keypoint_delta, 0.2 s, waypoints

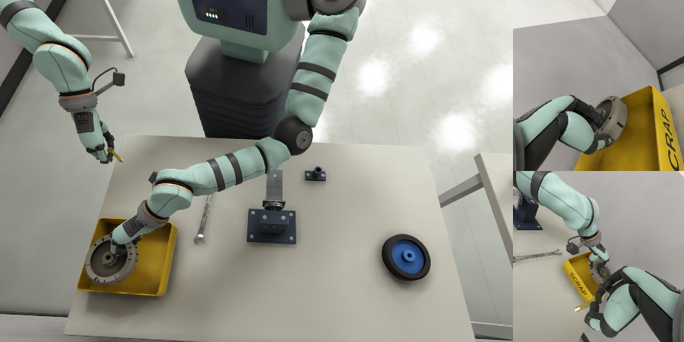R -326 534 301, 0 100 0, 13 0 -99, 3, tips 15 27 90, 16 48 92, 6 38 53. L -290 633 116, -27 94 -21, 74 35 57, 11, tips 12 -27 104, 18 -50 105, 3 -51 106. Base. Camera 720, 1 90 43, 100 -1 0

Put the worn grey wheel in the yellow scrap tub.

R499500499500500496499500505t501506498i501494497m500499500 L500526499492497493508504505t504475490i498517492m501510495 B500500500
